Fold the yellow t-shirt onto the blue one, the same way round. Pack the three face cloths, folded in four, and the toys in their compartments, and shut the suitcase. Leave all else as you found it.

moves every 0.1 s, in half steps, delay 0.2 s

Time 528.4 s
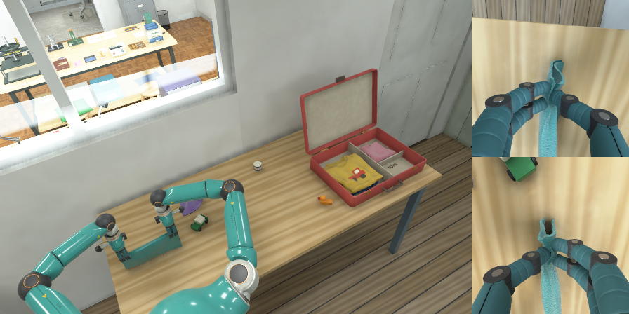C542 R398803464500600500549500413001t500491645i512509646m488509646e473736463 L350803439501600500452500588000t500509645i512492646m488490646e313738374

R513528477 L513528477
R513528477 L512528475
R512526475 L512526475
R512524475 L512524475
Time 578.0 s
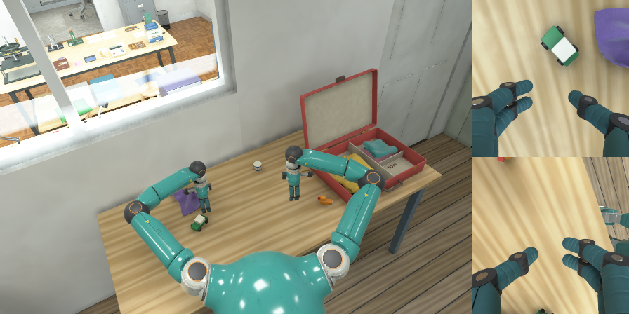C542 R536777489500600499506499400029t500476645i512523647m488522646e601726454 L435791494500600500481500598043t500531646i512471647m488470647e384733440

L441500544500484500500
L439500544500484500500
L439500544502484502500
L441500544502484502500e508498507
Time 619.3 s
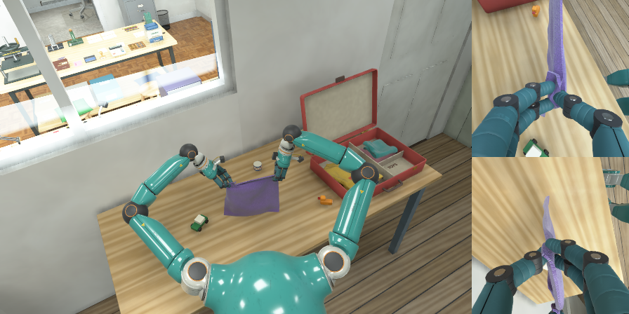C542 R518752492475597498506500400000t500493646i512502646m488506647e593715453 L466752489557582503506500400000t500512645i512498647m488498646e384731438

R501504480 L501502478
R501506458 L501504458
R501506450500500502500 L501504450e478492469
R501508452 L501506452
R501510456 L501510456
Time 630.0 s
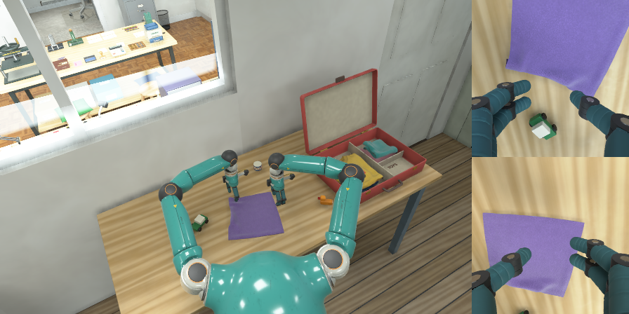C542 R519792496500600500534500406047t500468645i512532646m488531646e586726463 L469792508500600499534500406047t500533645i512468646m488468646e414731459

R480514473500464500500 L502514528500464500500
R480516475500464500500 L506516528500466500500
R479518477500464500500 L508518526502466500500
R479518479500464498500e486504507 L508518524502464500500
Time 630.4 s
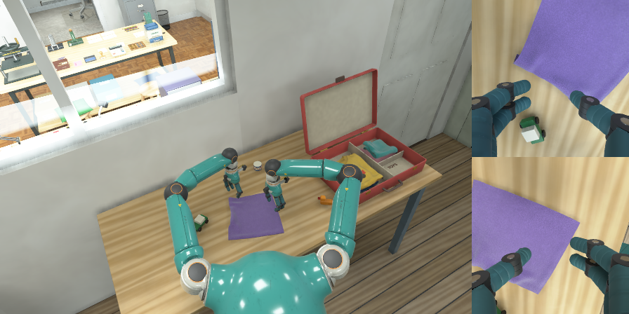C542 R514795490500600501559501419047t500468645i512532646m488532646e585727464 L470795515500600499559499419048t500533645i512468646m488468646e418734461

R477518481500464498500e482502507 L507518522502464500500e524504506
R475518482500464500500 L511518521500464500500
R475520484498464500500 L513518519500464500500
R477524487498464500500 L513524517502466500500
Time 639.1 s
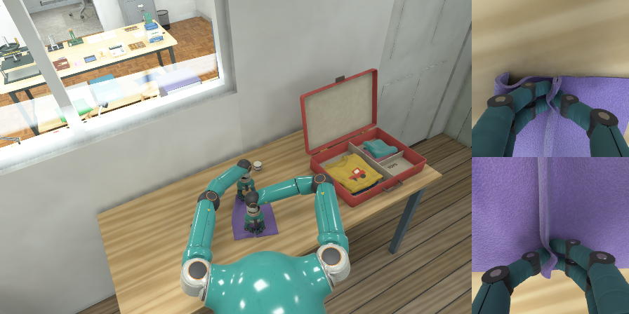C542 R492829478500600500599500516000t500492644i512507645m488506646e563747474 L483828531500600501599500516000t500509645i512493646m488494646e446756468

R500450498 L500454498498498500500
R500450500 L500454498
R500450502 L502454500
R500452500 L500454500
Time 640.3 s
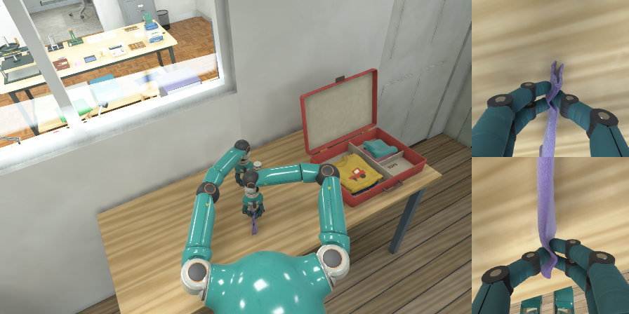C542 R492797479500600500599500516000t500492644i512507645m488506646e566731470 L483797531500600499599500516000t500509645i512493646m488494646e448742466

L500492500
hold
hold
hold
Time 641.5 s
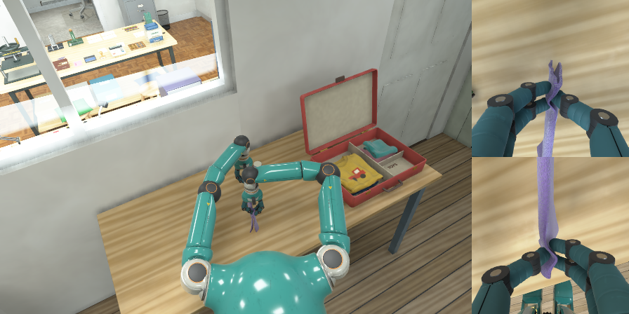C542 R491792479500600500599500516000t500492644i512507645m488506646e566728469 L483792531500600499599500516000t500509645i512493646m488494646e450739465

hold
hold
R498516500 L498516500
R494532500 L494532498502500500500
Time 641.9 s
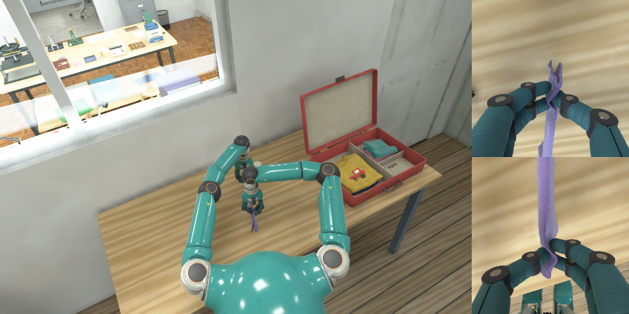C542 R491792479500600500599500516000t500492644i512507645m488506646e566728469 L483792531500600499599500516000t500509645i512493646m488494646e450739465

R492538499 L490538499
R490534497 L490534499
R488532497 L490532497
R486530499 L486530497
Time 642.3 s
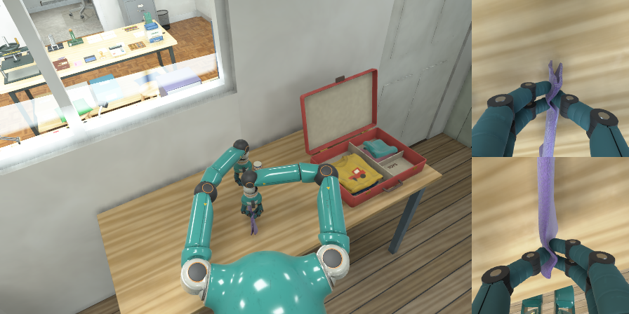C542 R490798478500600500599500516000t500492644i512507645m488506646e564731470 L482798531500600500599500516000t500509645i512493646m488494646e446741466

R482528497 L482530497
R480528497 L480528497
R478528497 L478526497
R476528496 L476526496
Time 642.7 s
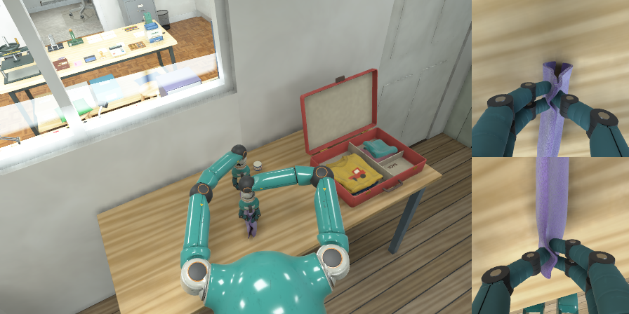C542 R486806478500600500599500516000t500492644i512507645m488506646e560735472 L478806531500600500599500516000t500509645i512493646m488494646e439743467

R474526496 L474526496
R472524496 L474526496
R472524496 L472524496
R472524496 L472524496
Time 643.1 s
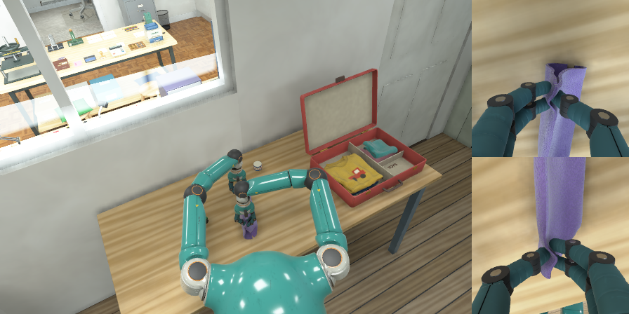C542 R480812477500600500599500516000t500492644i512507645m488506646e554739473 L472812530500600500599500516000t500509645i512493646m488494646e433745467

R474522498 L472524496
R474522496 L472522496
R474522496 L474522496
R474522496 L472522496
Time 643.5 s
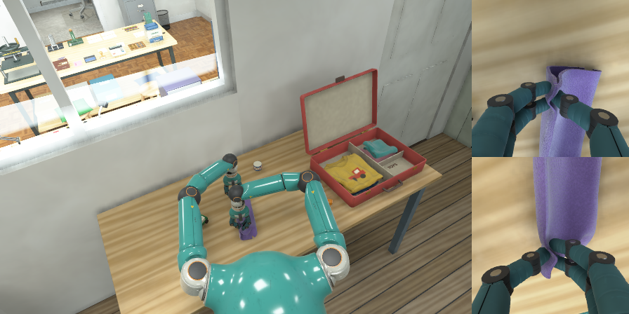C542 R474817476500600500599500516000t500492644i512507645m488506646e547742473 L466817529500600500599500516000t500509645i512493646m488494646e427747466

R472522496e470508496 L474522496e478500493
R470522496 L472522496
R470520496 L472520496
R472520496 L470520496
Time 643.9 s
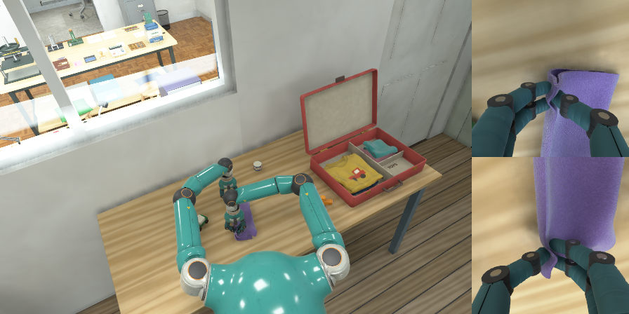C542 R468821475500600500599500516000t500492644i512507645m488506646e540745472 L460822528500600500599500516000t500509645i512493646m488494646e422747465

R472520496 L470518496500502500500
R472518496 L472518496
R482510497 L482512497
hold
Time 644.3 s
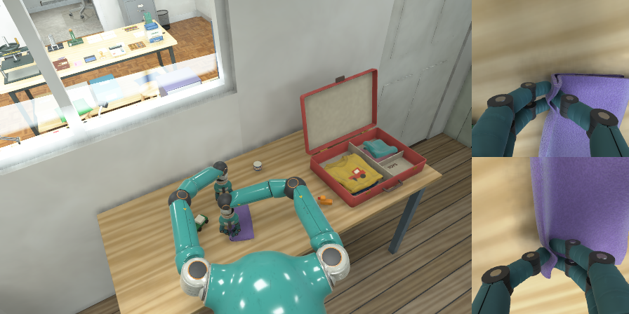C542 R462826474500600500599500516000t500492644i512507645m488506646e535748472 L454825527500600500599500516000t500509645i512493646m488494646e418749464

hold
hold
R498498500t500525484i500481490m500479489 L498498500
R496498498t500516490i500490494m500489493 L496498500t500483489i500513492m500512493
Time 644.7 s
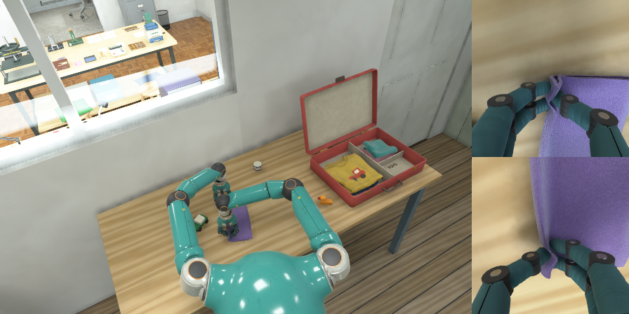C542 R461826474500600500599500516000t500492644i512507645m488506646e533749471 L453826527500600500599500516000t500509645i512493646m488494646e416749464

R496496498t500496498i500507499m500507499 L496496498t500503498i500494499m500493499
R496496498t500481501i500520501m500520501 L496498498t500518501i500481501m500480501
R496496498t500478503i500521502m500522502 L494496500t500521501i500478501m500478501
R496498498i500516502 Lt500517502m500483501
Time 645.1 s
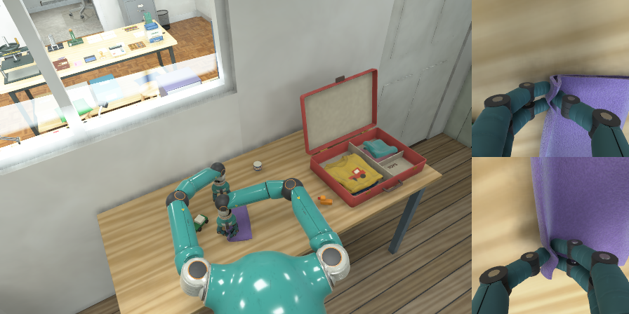C542 R460826473500600500599500516010t500486643i512513645m488513645e533748471 L452826526500600500599500516010t500514644i512487646m488487646e416749464

R496498500t500494501i500507501m500507501 L496496500500498500500t500507500i500493500m500493500
R496498500i500502500m500501500 L496498498
Lm500501500
hold
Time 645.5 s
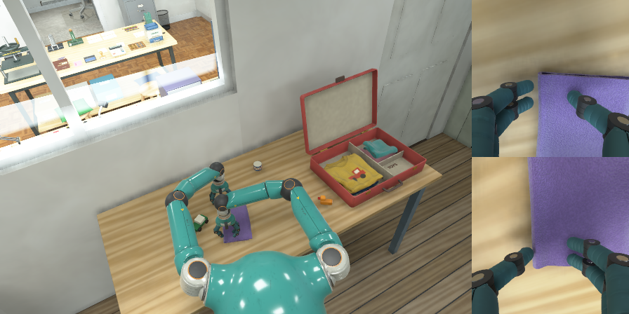C542 R459825473500600500599500516041t500471646i512528647m488528647e532748471 L451825526500600500599500516041t500529645i512472647m488471647e415749464

R500500500 L500500500
hold
R500494500 L500494500
R502468500 L498468500
R502442500 L498442500
R504438500500504502500 L498436500500502498500
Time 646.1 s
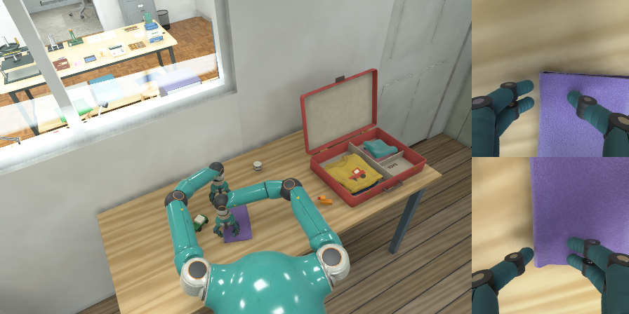C542 R459824473500600500599500516040t500471646i512528646m488528647e532748470 L450824526500600500599500516040t500529645i512472647m488472647e415748463

R506448500500508500500 L494444500500506500500
R508458503500520500500 L486452501500512500500
R512464507500532500500 L478458499498518500500
R517468511500536500500 L470462498498520500500
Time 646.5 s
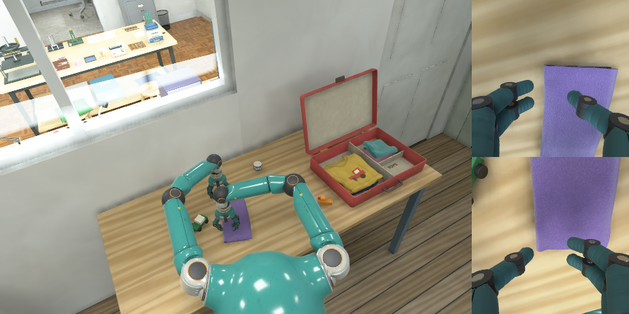C542 R460811473500600500599500511040t500471646i512528646m488528647e534741470 L449811526500600500599500513040t500529645i512472647m488472647e413742462

R521472515500536500500 L462464496500520500500
R525476516500536500500 L456466495500518500500
R527478518500536500500 L453470493500518500500
R527480518498536502500 L453474491500520500500
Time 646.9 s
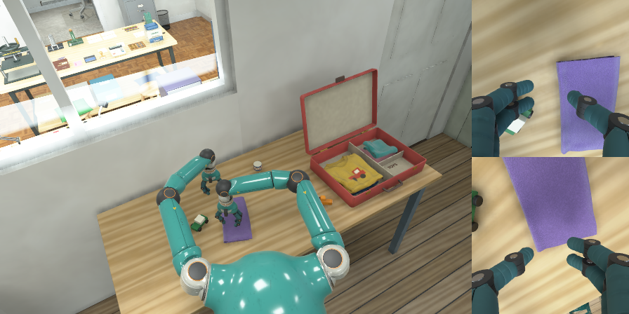C542 R465804477500600501598500480040t500471646i512528646m488528647e539735470 L441801525500600500600500497040t500529645i512472647m488472647e408738459

R527480518498536502500 L453476491500520500500
R525482518500536500500e522480497 L457478489500520500500e475486482
R523484519500536500500 L463482486500518500500e477484481
R521484519500536500500 L471484484500516500500
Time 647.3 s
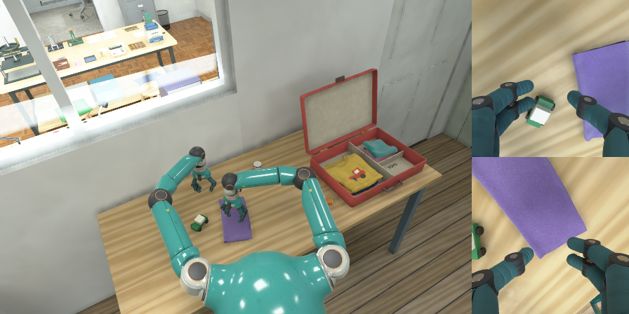C542 R470800480499600500590501457040t500471646i512528646m488528647e544733470 L432796524501600500599499483040t500529645i512472647m488472647e403736456

R521486519500536500500 L477486479498514502500
R519484519500536500500 L479484477500514502500
R517486519500536500500 L482490471500514500500
R515486521500536500500 L486488467500514498500
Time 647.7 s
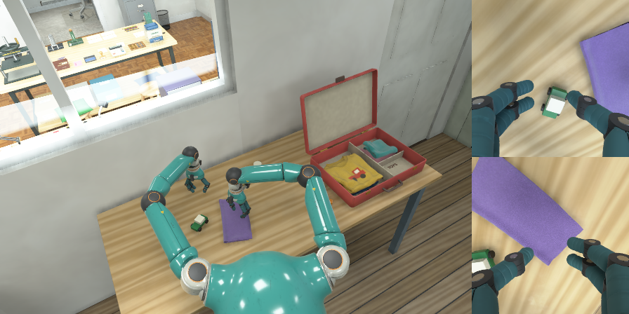C542 R475796485499600500575501433040t500471646i512528646m488528647e548730470 L425793519500600500596500471040t500529645i512472647m488472647e397733451

R516488523500534500500e508486495 L490488465498514500500
R516488523500536500500 L493490460498514500500
R516488523500536500500 L495490456500514500500
R516492525500536500500 L495494452500514500500
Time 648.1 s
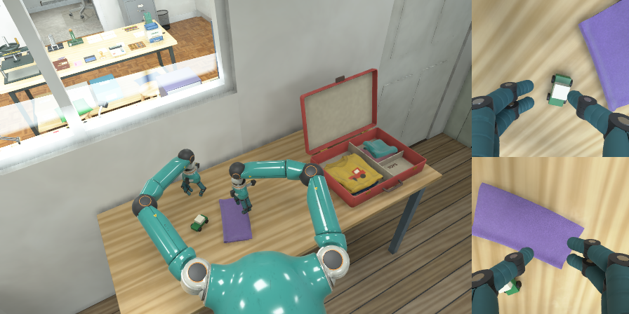C542 R479793490499600500551501414040t500471646i512528646m488528647e551727469 L422790511500600500591500459040t500529645i512472647m488472647e389731444

R514492525500536500500 L499494450500514500500
R512492525500536500500 L503496450498514500500
R512494523500534500500 L503496452498512500500
R507498516500520500500 L502498470500508498500
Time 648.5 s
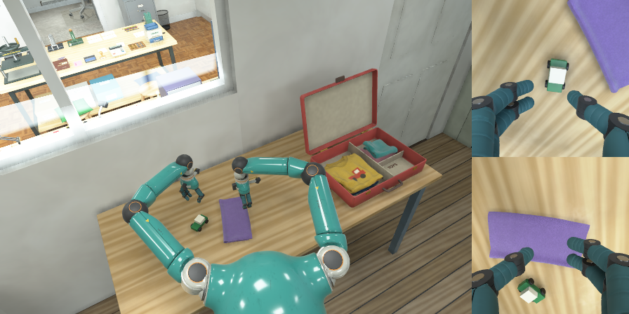C542 R481792495500600500528500404040t500471646i512528646m488528647e552726469 L422789501500600500587500451040t500529645i512472647m488472647e384730438

R502500506 L501500490
L500502498498500500500
R500500500
R498504500t500496500i500504500m500504500
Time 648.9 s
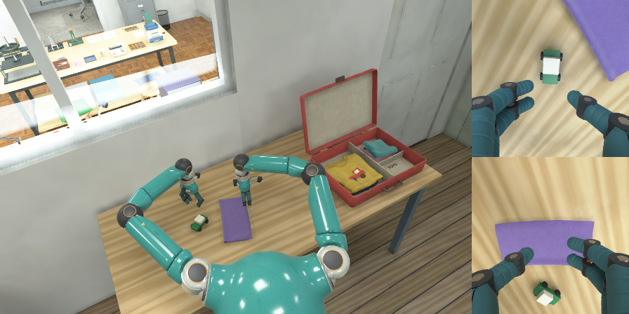C542 R483791498500600500516500401040t500471646i512528646m488528647e552726469 L422788496501600500585500447040t500529645i512472647m488472647e380730434

R488524501t500492500i500507500m500508500
R478548503500502500500i500507500
R472558506 L500500502
R472558506
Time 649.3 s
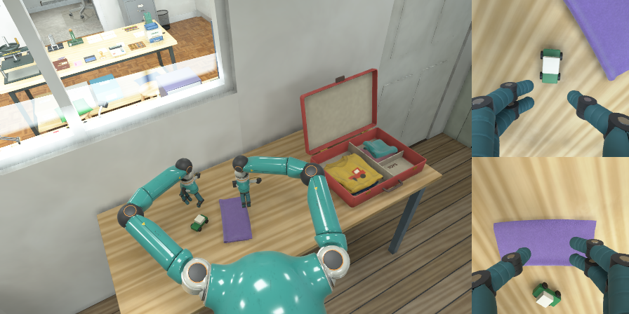C542 R481795498500600500516500401050t500466646i512533646m488533647e551727469 L422789495500600500585500447040t500529645i512472647m488472647e380730434

R474558504500502500500
R474558504
R474558504
R472558506
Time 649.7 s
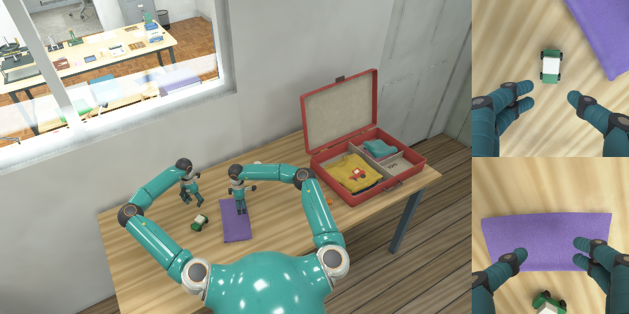C542 R475808499500600500514500401055t500463646i512536646m488535647e544735471 L422788496500600500585500447040t500529645i512472647m488472647e381730434

R474558506500502500500
R476554506
R484532503
hold
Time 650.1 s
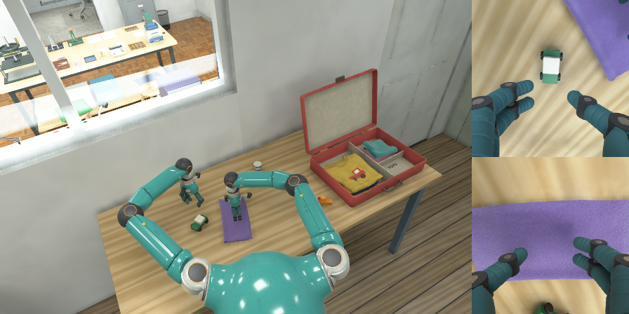C542 R469821500500600499513499401055t500463646i512536646m488535647e537743471 L422788496500600500585500447040t500529645i512472647m488472647e381730434

R500500500
hold
R500502500
R500510500
R500520500502502500500
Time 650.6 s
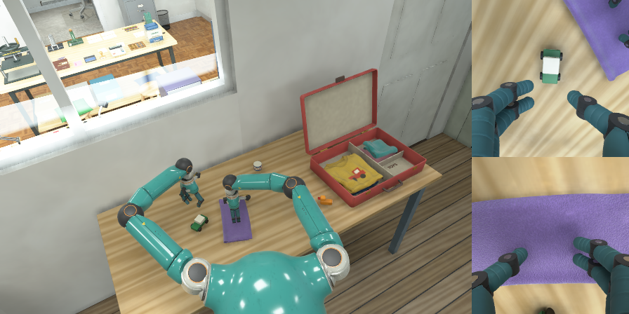C542 R468823500500600500513500401055t500463646i512536646m488536647e535747471 L423788496500600500585500447040t500529645i512472647m488472647e381730434

R500524500
R502524500
R502518500
R500512500
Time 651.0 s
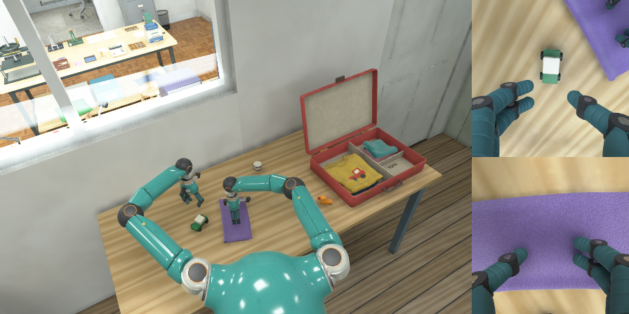C542 R468827500500600501512501401055t500463646i512536646m488536647e534748471 L422789496500600500585500447040t500529645i512472647m488472647e381730434

hold
R500508500500500500500
hold
hold
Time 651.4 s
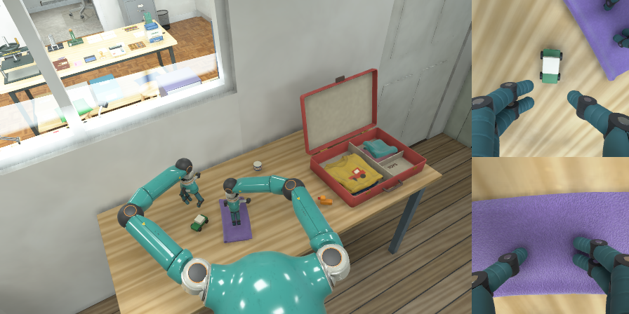C542 R468829500500600500512500401055t500463646i512535646m488535646e534749471 L423788496500600500585500447040t500529645i512472647m488472647e381730434

hold
Ri500501501m500501501
Rt500500499
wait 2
Rt500505500i500495500m500495500
hold
R500506502
Rt500504500i500495500m500495500
R502508502t500504500m500495500
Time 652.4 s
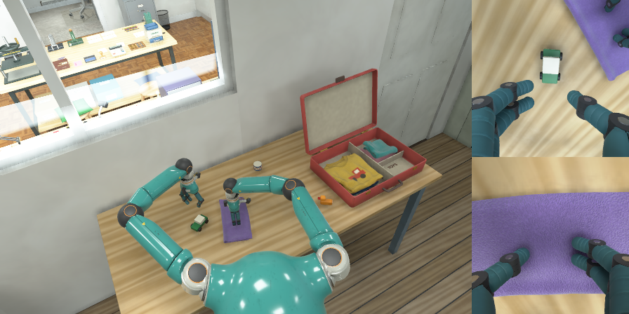C542 R468829500500600500512500401050t500466645i512533646m488533646e534749471 L423788496500600500585500447040t500529645i512472647m488472647e381730434

Rt500504500i500495500m500495500
Rt500504500m500495500
Rt500504500i500495500m500495500
Rt500504500m500495500
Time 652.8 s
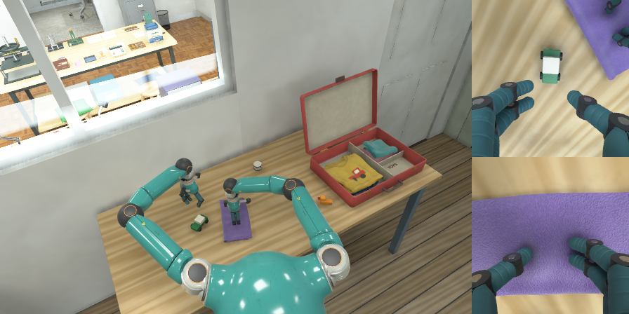C542 R468829500500600500512500401043t500470645i512530646m488530646e534749471 L422788496500600500585500447040t500529645i512472647m488472647e381730434

Rt500504500i500496500
Rt500504500i500496500m500495500
Rt500504500i500496500
R500506502t500504500i500496500m500495500
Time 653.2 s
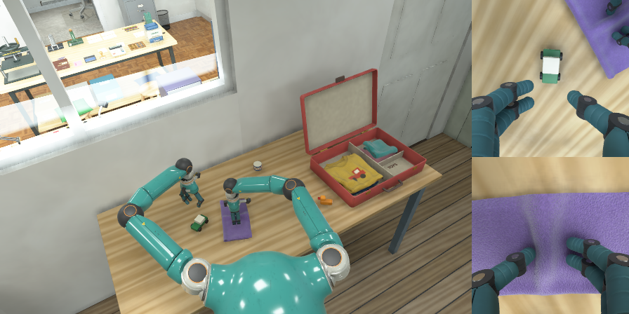C542 R468829500500600500512500401036t500474645i512527646m488526646e534749471 L422788496500600500585500447040t500529645i512472647m488472647e381730434

Rt500504500i500496500
Rt500504500i500496500m500496500
R502508502t500504500i500496500m500496500
Rt500504500m500496500
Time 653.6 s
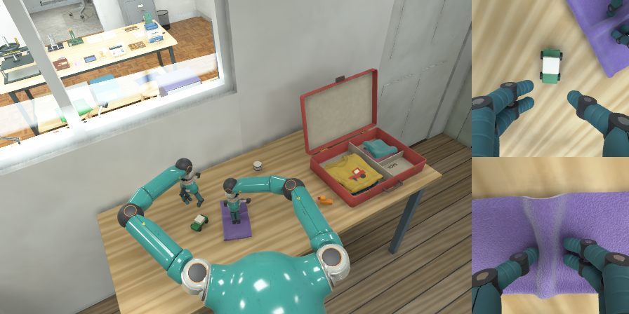C542 R468829500500600500512500401028t500477645i512523646m488523646e534749471 L422788496500600500585500447040t500529645i512472647m488472647e381730434

Rt500505500i500496500m500496500
Rt500505500m500496500
Rt500505500i500497501m500496501
Rt500505500i500497501m500496501
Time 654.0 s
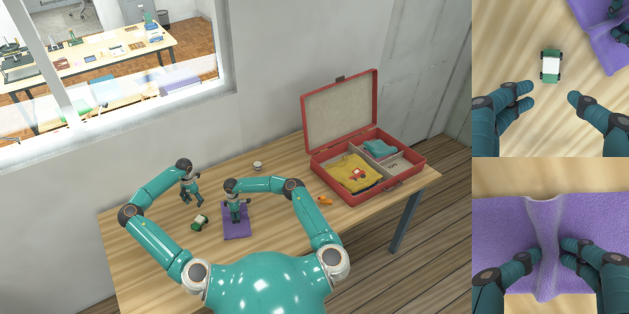C542 R468829500500600500512500401021t500482645i512520646m488520646e534749471 L422788496500600500585500447040t500529645i512472647m488472647e381730434

Rt500505500i500496500m500495500
Rt500505500i500495500m500494500
R500508502t500506500i500495500m500494500
Rt500502499i500495500m500494499
